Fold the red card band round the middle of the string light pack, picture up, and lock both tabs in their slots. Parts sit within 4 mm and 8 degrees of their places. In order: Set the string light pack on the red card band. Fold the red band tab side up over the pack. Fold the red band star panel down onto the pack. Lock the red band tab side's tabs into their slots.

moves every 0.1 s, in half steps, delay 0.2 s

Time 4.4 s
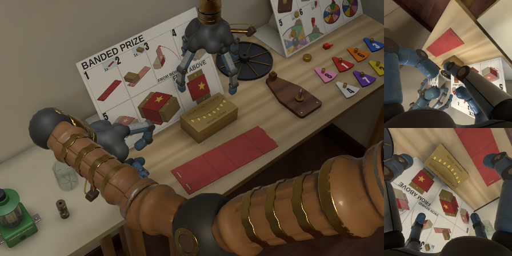C548 R508734515500600500423500436174t500404679i597500679m500597679r403500679e607631498 L465735436552579533434562457015t500500679i534500632m500465632r466500632e506661344

R504496498
hold
hold
hold
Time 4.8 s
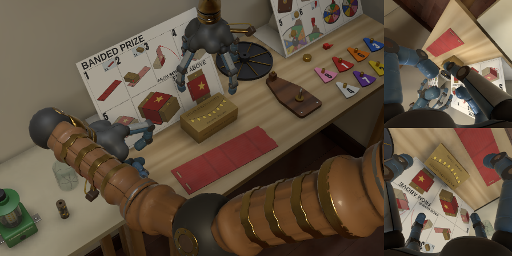C548 R508734515500600500423500436174t500404679i597500679m500597679r403500679e607631498 L465735436552579533434562457015t500500679i534500632m500465632r466500632e506661344

R502500499 L503500497
R502508499e486508493 L503508497e493500509
R503522497e489522494 L504520498e493514509
R503534497e489536494 L504534498e491526510
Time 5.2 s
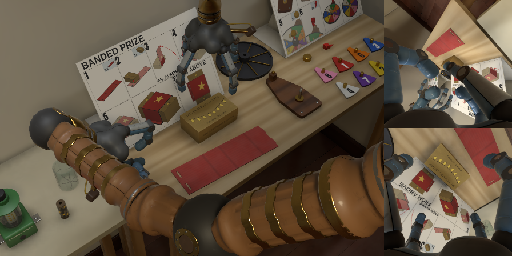C548 R508735515500600500423500436174t500404679i597500679m500597679r403500679e607631498 L465736436552579533434562457015t500500679i534500632m500465632r466500632e506661344

R502544499e487544490 L502544499e492530512
R502550499e485548489 L501550497e493532514
R504548498e487546490 L502546499e493532514
R504540498e488542492 L502540499e494532511
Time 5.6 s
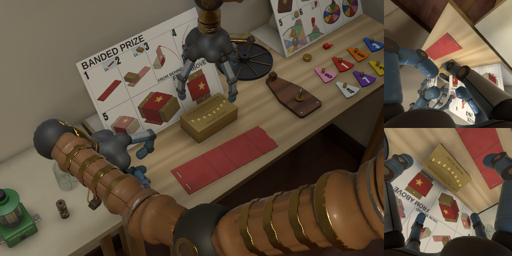C548 R508744515500600500423500436174t500404679i597500679m500597679r403500679e606638498 L465745436552579533434562457015t500500679i534500632m500465632r466500632e506668344

R504536498e489540494 L504536498e493532509
R503536497e489540494 L504536498e493532509
R501538497e488542492 L503538497e493532509
R502538499e488542492 L501540497e494532511
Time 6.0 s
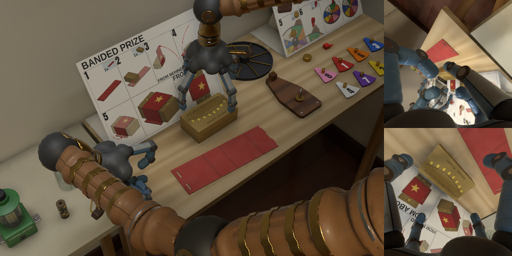C548 R508753515500600500423500436174t500404679i597500679m500597679r403500679e606647497 L465754436552579533434562457015t500500679i534500632m500465632r466500632e506677344

R502540499e489542494 L502540499e494532511
R504540498e489542494 L504538498e493534509
R503534497e490538496 L504532498e494534507
R503520497e491530499 L504522498e494528507
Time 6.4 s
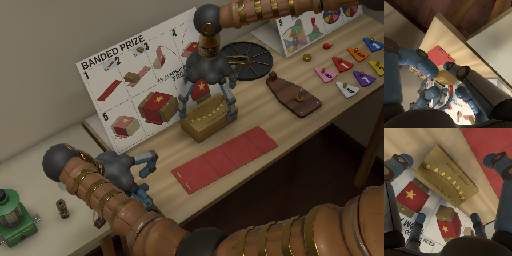C548 R508763515500600500423500436174t500404679i597500679m500597679r403500679e606657497 L465764436552579533434562457015t500500679i534500632m500465632r466500632e506686344

R502506499e490516498 Le492510508
hold
hold
hold
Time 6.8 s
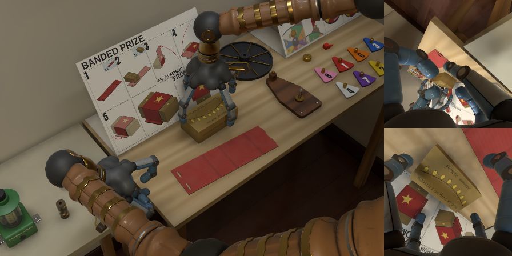C548 R508767515500600500423500436174t500404679i597500679m500597679r403500679e607663498 L465768436552579533434562457015t500500679i534500632m500465632r466500632e506694343

hold
Rt500499500i491500501r509500501
Ri487500502r513500502
Ri487500502r513500502
Ri487500501r513500501
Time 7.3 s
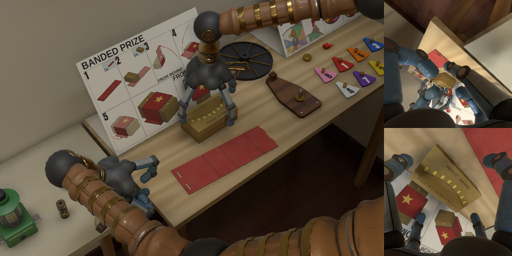C548 R508767515500600500423500436174t500403679i595500679m500597679r405500679e607663498 L465768436552579533434562457015t500500679i534500632m500465632r466500632e506694343

Ri487500501r513500501
Ri488500500r512500500
Ri490500500r510500500
Ri493500499r507500499
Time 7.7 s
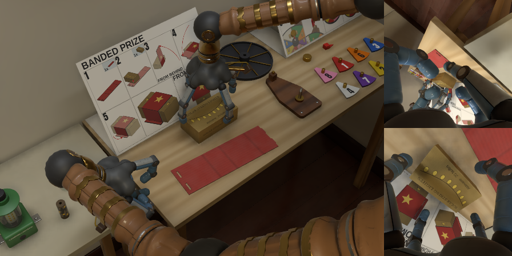C548 R508767515500600500423500436175t500403679i578500681m500597679r422500681e607663498 L465768436552579533434562457015t500500679i534500632m500465632r466500632e506694343

Rt500499500i495500499r505500499
Rt500498500i496500499r504500499
Rt500498500i497500499r503500499
Rt500498500
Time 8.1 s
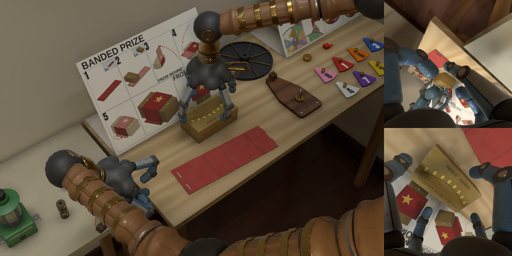C548 R508767515500600500423500436175t500402679i568500680m500597679r432500680e607663498 L465768436552579533434562457015t500500679i534500632m500465632r466500632e506694343

hold
Rt500499500
R504498498t500499500
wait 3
R507522497
R509546496
R507556495
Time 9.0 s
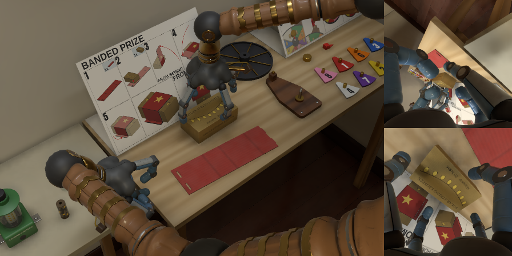C548 R508767515500600500423500436179t500399679i565500679m500597679r435500679e607663498 L465768436552579533434562457015t500500679i534500632m500465632r466500632e506694343

R503550497
R503530497
hold
R504498498
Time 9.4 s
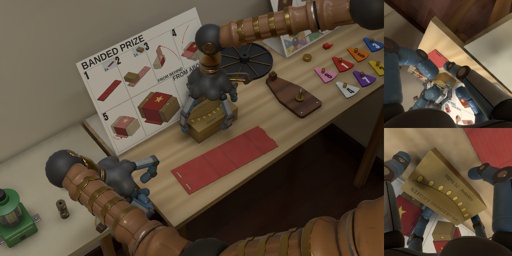C548 R509778515500600500423500436179t500399679i565500679m500597679r435500679e604668493 L465768436552579533434562457015t500500679i534500632m500465632r466500632e506694343

hold
Rt500512500i490500500m500491501r510500500
Ri491500500r509500500
Rt500511500i491500500m500491501r509500500
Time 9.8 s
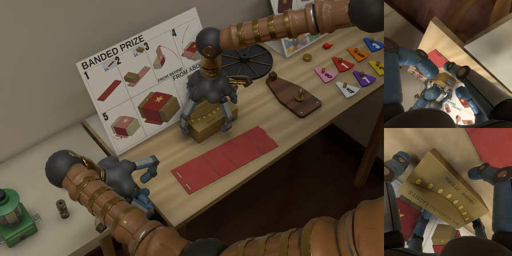C548 R509779515500600500423500436179t500399679i565500679m500597679r435500679e604669493 L465768436552579533434562457015t500500679i534500632m500465632r466500632e506694343

Rt500507500i491500500m500494500r509500500
Ri491500500m500493500r509500500
Rt500506499m500492500r509500499
Ri493500499m499490500r511500498
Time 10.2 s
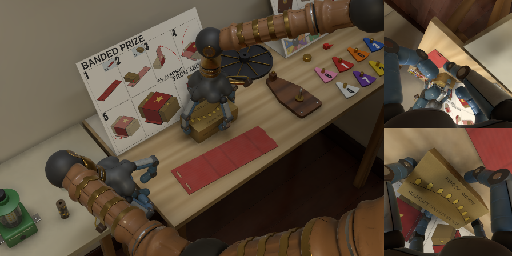C548 R509779515500600500423500436158t500412679i555500679m500589679r445500679e604669493 L465768436552579533434562457015t500500679i534500632m500465632r466500632e506694343

Rt500506500i489500498m499488501r512500497
Rt500506502i488500497m498487501r512500497
Ri488500497r512500497
Rt500506503i488500497
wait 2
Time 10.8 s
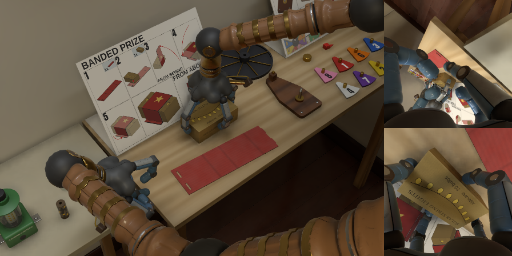C548 R509779515500600500423500436155t500413679i551500680m500587679r446500680e604668493 L465768436552579533434562457015t500500679i534500632m500465632r466500632e506694343

R505470491
R506444482499504503500e516480524
R503442471499522503500e513482521
R498456458498540501500
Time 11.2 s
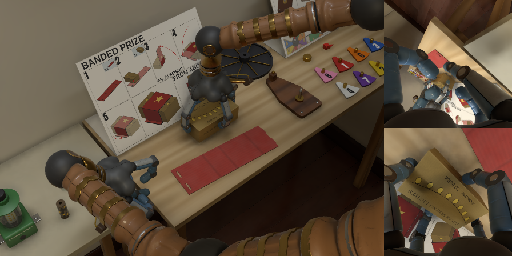C548 R510775514500600501423501436156t500412680i550500680m500587679r446500680e605668494 L465768436552579533434562457015t500500679i534500632m500465632r466500632e506694343

R492476445497558499500
R486488436499570498500
R487496432500572500500e482520477
R486498430500572500500e484520476
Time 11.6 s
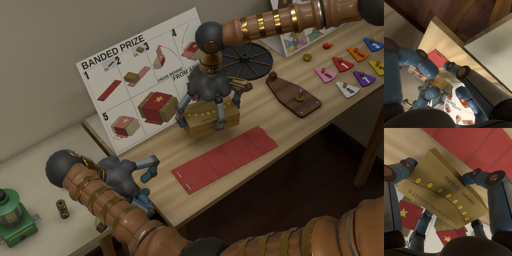C548 R509768504500600500406500467156t500412680i550500680m499587679r446500680e609667497 L465768436552579533434562457015t500500679i534500632m500465632r466500632e506694343

R489498431500574500500e482524473
R489496431500574500500e481524469
R486496430500574500500e480524467
R487498432500574500500e479526465
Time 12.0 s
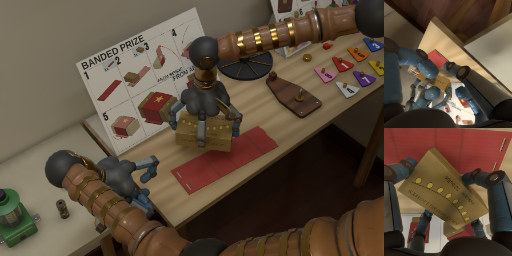C548 R505768489500600500403500523156t500412680i550500680m499587679r446500680e607672492 L465768436552579533434562457015t500500679i534500632m500465632r466500632e506694343

R487502432500574500500e483526464
R488508436500570500500e479526461
R491520441501550502500e480524463
R494528450501528502500
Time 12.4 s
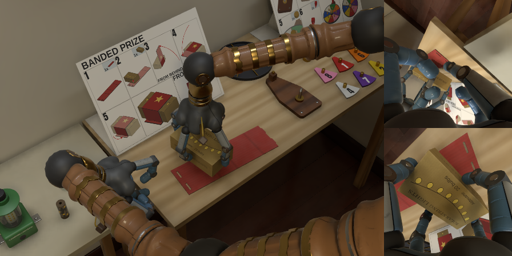C548 R502768474501600500430500572156t500412680i550500680m499587679r446500680e605678485 L465768436552579533434562457015t500500679i534500632m500465632r466500632e506694343

R497520473500512500500
R501506493
hold
hold
